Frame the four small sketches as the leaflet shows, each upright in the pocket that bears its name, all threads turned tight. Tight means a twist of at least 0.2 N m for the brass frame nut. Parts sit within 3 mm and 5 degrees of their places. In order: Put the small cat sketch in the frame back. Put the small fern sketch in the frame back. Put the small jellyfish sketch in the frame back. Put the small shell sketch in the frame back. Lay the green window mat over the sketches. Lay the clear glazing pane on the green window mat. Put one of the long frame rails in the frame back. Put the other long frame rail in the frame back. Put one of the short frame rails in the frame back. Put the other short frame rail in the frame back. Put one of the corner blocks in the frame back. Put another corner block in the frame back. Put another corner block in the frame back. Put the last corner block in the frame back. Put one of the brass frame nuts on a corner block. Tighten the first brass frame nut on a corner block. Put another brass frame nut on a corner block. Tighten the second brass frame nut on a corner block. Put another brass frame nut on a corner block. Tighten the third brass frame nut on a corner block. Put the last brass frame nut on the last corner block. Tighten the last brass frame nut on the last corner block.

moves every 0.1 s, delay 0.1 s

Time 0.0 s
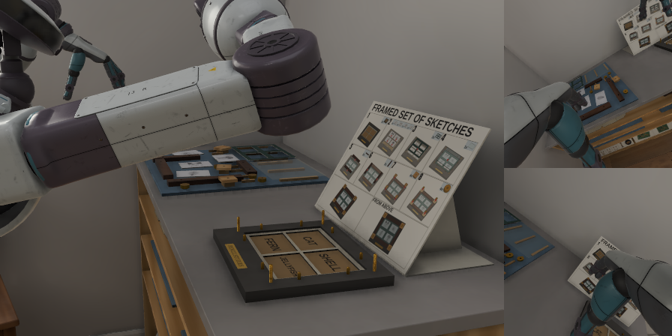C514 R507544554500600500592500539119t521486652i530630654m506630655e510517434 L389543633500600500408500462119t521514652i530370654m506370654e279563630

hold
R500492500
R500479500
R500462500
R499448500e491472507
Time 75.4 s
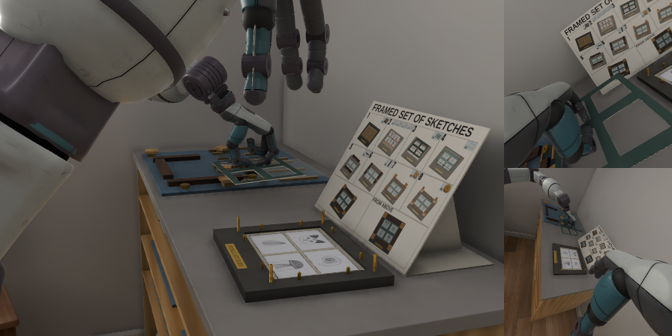C514 R507513391500600500537500593119t521486652i530630654m506630655e440544329 L503583577500600499404500473004t525461634i527429636m508446582e392528649

L533500446e557492474
L529500444e555491470
L523500441500500499500e551490468
L518498439e548491466
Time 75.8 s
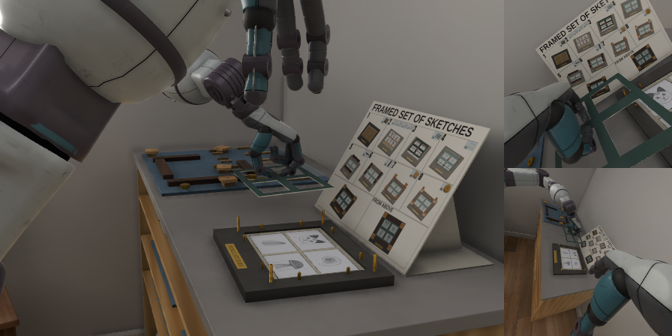C514 R508513391500600500537500593119t521486652i530630654m506630655e440544329 L516583552499600499403499474004t525461634i527429636m508446582e417524636

L512500438500501499500e545492464
L508500437e542493463
L505500437e541495460
L504500438e539496458
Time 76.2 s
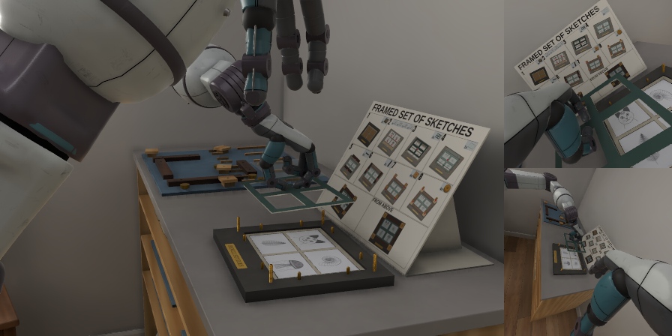C514 R507513391500600500537500593119t521486652i530630654m506630655e440544329 L520583526500600499403500475004t525461634i527429636m508446582e436521619

L503506443e534497460
L503514451e529503465
L502523468e521509475
L501531483e514516487
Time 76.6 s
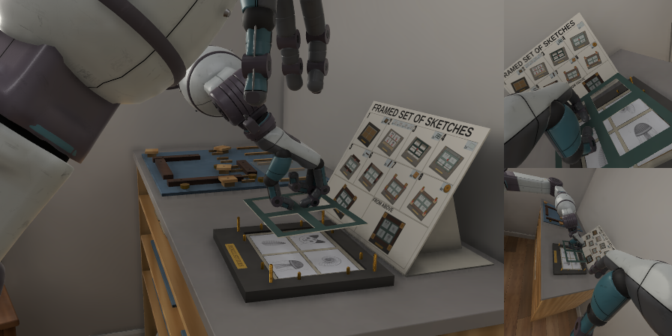C514 R507513391500600500537500593119t521486652i530630654m506630655e440544329 L522588505500600500403500475004t525461634i527429636m508446582e449522604

L500533494e507518497
L500527499e504514499
L499516500
hold
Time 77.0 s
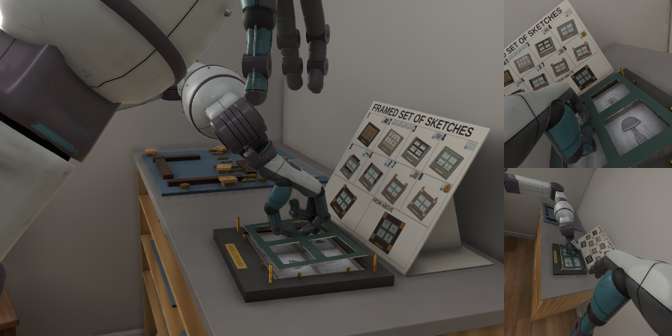C514 R507513391500600500537500593119t521486652i530630654m506630655e440545329 L522600503500600500403500475003t525461634i527429636m508446582e451528602

L500500500
hold
hold
L500501501499502503500
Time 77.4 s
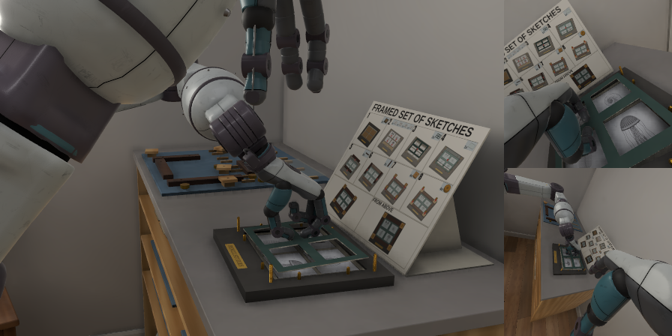C514 R507513391500600500537500593119t521486652i530630654m506630655e440544329 L522600503500600499403500475003t525461634i527429636m508446582e451528603

L501502500499504505500
L501503500500503504500
L500504500
L499505500
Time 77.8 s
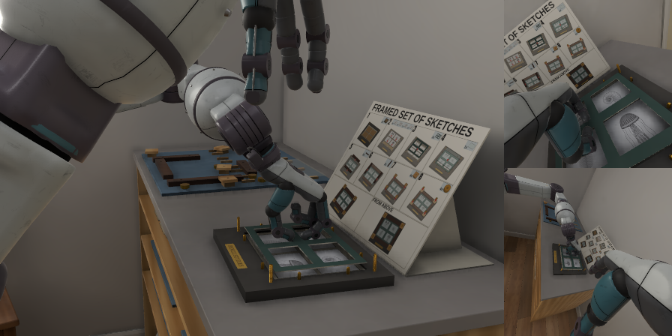C514 R507513391500600500537500593119t521486652i530630654m506630655e440544329 L522601503495600499402495479003t525461634i527429636m508446582e451529603

L500506500
L500506500
L500506500
L500504500
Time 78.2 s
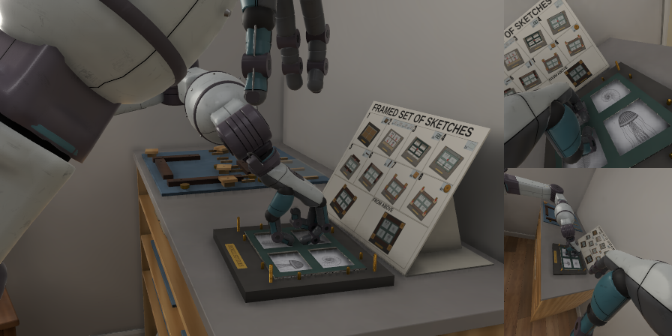C514 R507513391500600500537500593119t521486652i530630654m506630655e440544329 L522604503495600499402495479003t525461634i527429636m508446582e452531603

hold
hold
Lt500497498i500503499
Lt500499500i500501500
Lt500501500i500499500
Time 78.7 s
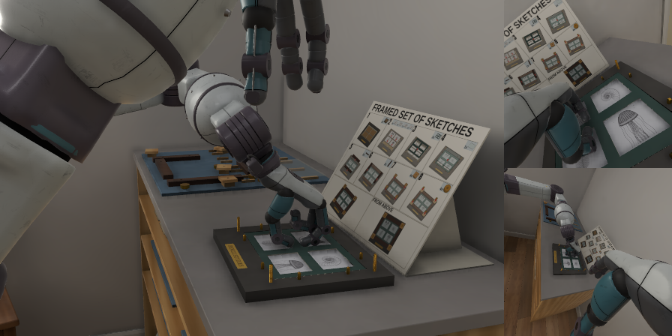C514 R507513391500600500537500593119t521486652i530630654m506630655e440544329 L522604503495600499402495479004t525461633i527429636m508446582e452531603

hold
Lt500502500i500498500
hold
Lt500505500i499495500
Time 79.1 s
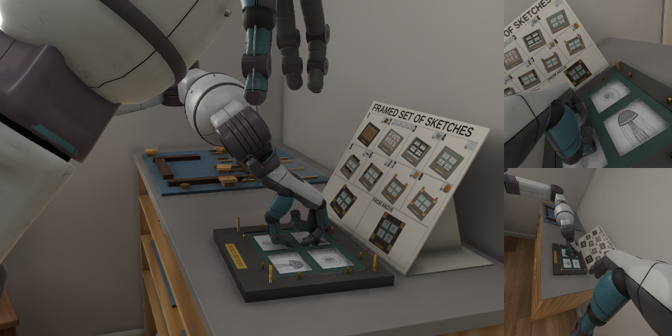C514 R507513391500600500537500593119t521486652i530630654m506630655e440544329 L522604503495600499402495479006t525462633i527428635m508446582e452531603

Lt500508500i498489500m500500504
Lt500510500i498484500m500500507
Li498484499m500500507
Lt500502500i499488499m500500506
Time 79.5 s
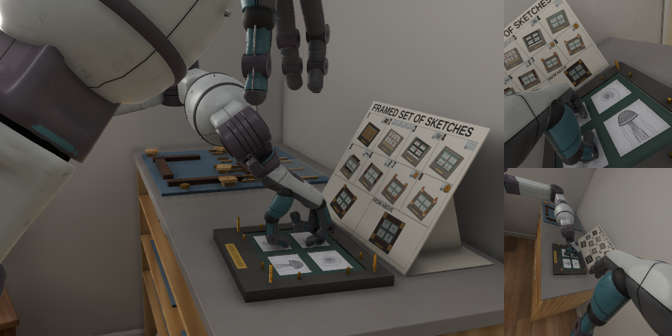C514 R507513391500600500537500593119t521486652i530630654m506630655e440544329 L521604503495600499402495479023t524472633i525412634m508446589e452531603

Lt500498500i499493500
Li500498501
Li500501501m500500501
Li500502501
Li500503501
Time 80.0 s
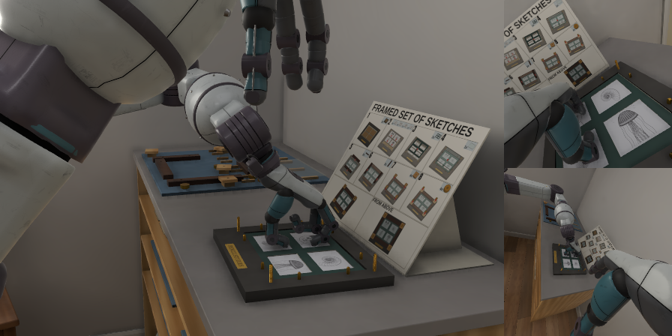C514 R507513391500600500537500593119t521486652i530630654m506630655e440544329 L522604503495600499402495479023t524470633i525408635m508446593e452531603

Li500504501
Li500504501
Li500503501
Li500503501
hold
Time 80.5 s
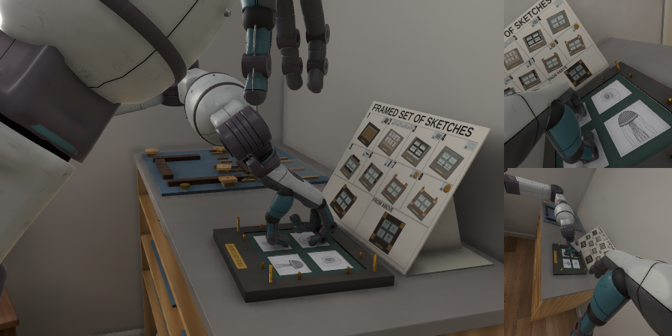C514 R507513391500600500537500593119t521486652i530630654m506630655e440544329 L522604503495600499402495479020t524470633i525413635m508446593e452531603

hold
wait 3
L500492500i500499500
L500481500e497488501
L500471500e496481500
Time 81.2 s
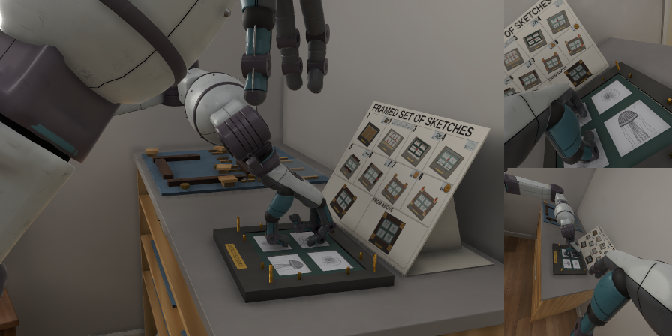C514 R508513391500600500537500593119t521486652i530630654m506630655e440544329 L522601503495600499402495479020t524470633i525414636m508446593e451529603

L499466500e495481500
L499470500e496484500
L501477500e497487499
L501488500
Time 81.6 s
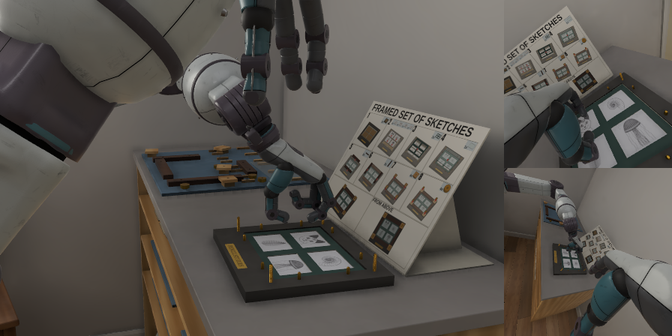C514 R507513391500600500537500593119t521486652i530630654m506630655e440544329 L521588503495600499402495479020t524470633i525413636m508446593e450522603

hold
L500499500
hold
hold
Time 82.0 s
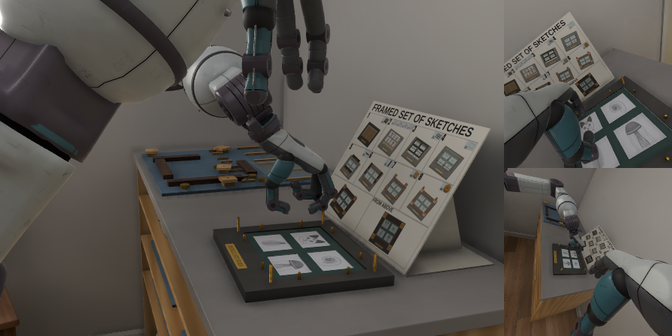C514 R507513391500600500537500593119t521486652i530630654m506630655e440544329 L521586503495600499402495479020t524470633i525413636m508446593e449521603

B504505500
B510513500
B515519500
B515518500
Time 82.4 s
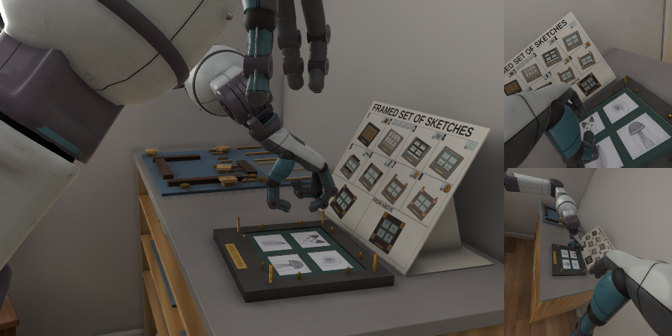C514 R509513396500600501537499593119t521486652i530630654m506630655e442544334 L523586508495600499402495479020t524470633i525413636m508446593e451521608

B510512500
hold
hold
hold
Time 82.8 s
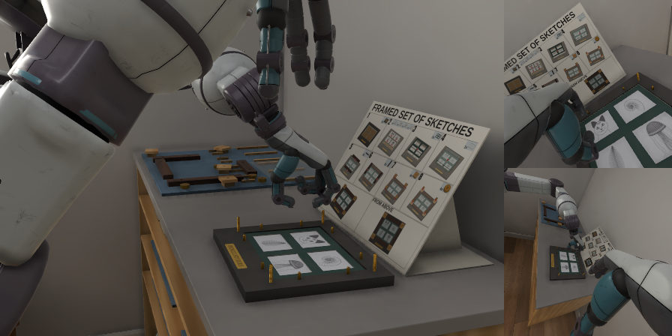C514 R510513400500600500537500593119t521486652i530630654m506630655e443544339 L524587513495600499402495479020t524470633i525413636m508446593e452521613

hold
hold
hold
hold
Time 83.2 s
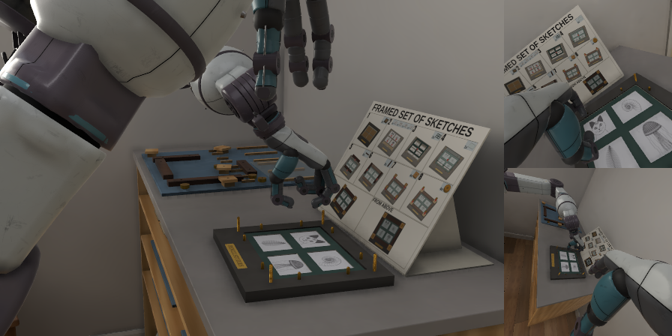C514 R510513401500600500537500593119t521486652i530630654m506630655e443544338 L524587513495600499402495479020t524470633i525413636m508446593e452521612

hold
hold
hold
Rm500499500
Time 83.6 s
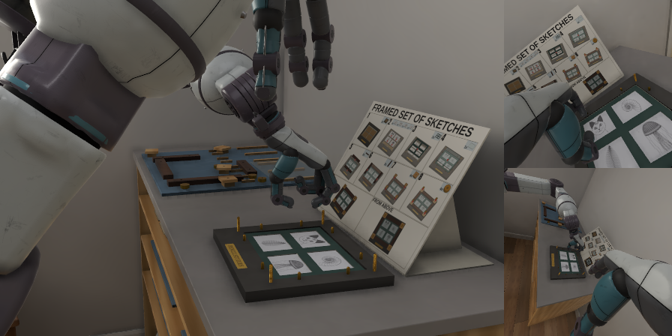C514 R510513400500600500537500593119t521486652i530630654m506630655e443544338 L524586512495600499402495479020t524470633i525413636m508446593e452521612

Ri497500500m500482500
Ri494500500m500450485
Ri493500499m502434457
Ri495500499m503448443
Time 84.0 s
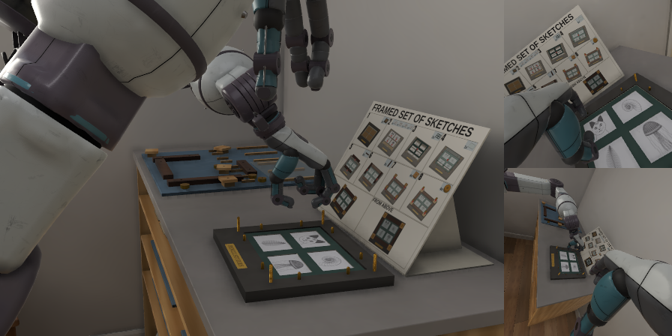C514 R510513400500600500537500593097t521486652i524629653m506578637e443544338 L524586512495600499402495479020t524470633i525413636m508446593e452521612

Rm503476457
hold
Rm500499494
hold
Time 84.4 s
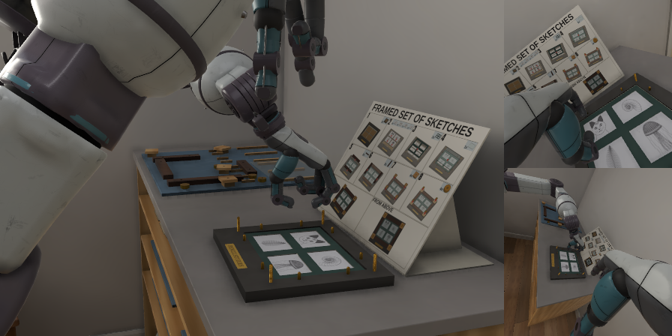C514 R510513400500600500537500593085t521486652i522629653m509554594e443544338 L524586512495600499402495479020t524470633i525413636m508446593e452521612

hold
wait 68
R502506512t500502500i499491502 L500493509500501500500t500498500i500502500
R504512526t500505501i500488502 L500488521500503499500i500502499
R505518542t500508501i500486501 L500490539500505499500t500496499i501504499m500500497
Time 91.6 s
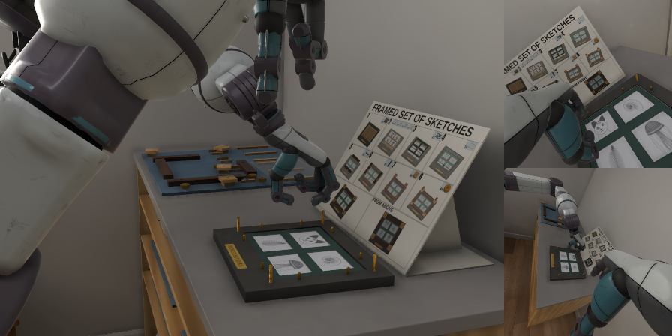C514 R511516405500600500537500593079t522489652i521621654m508555593e443544338 L524584516496600500402496481018t524469633i525415635m508446593e449521616

R506523552501500499500t500509501i500489500 L500496554500506499500t499500500i500501500m500500501e467505542
R508526558t500510500i500490500 L499499562500507499500t500499500i500502500m500499500e460505546
R507527558t500510500i500490498 L498499562500507498500t500501500i500500501m500500502e457508545
R506527558502500500500t499511500i500489492 L494500561500507498500t500499500e453512545
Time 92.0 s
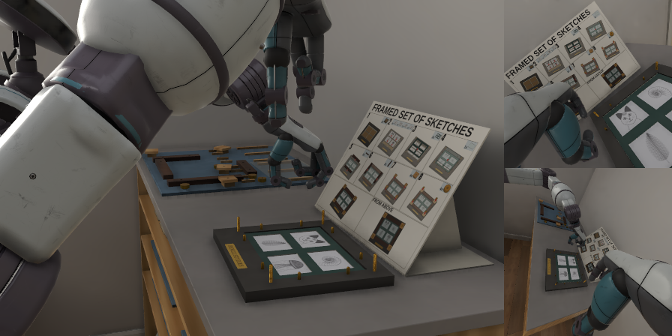C514 R514526429501600500537500593059t522501653i522606654m508555593e448543340 L524582541498600500400498491016t524467633i526417635m508445592e433523634

R506526558t500511500i502490487 L489502561500508499500i500499500e451514542
R505524559502500499500t500510497i502491484 L482500559500508498500e446513540
R503523560t501510490i502491489 L476499557500508498500e442510537
R501523561502500499500t502511483i502491495 L472501556499508499500t500501500e441514533
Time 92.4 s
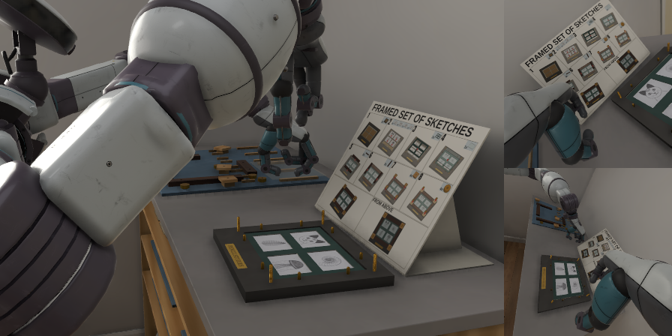C514 R515537454501600501537499593038t522515650i524592637m508555593e459543346 L516583566501600501400501503016t524467633i526416635m508446593e410529651

R501520561t502509484i501495499 L475498556499507498500e439512529
R499521561502500499500t501508490i500497500 L481501558500507499500e445513523
R498520562t500509496i500497500 L490501560500508499500e452513517
R497518562502500499500t500500502i501497499 L498501562499508499500e461512512
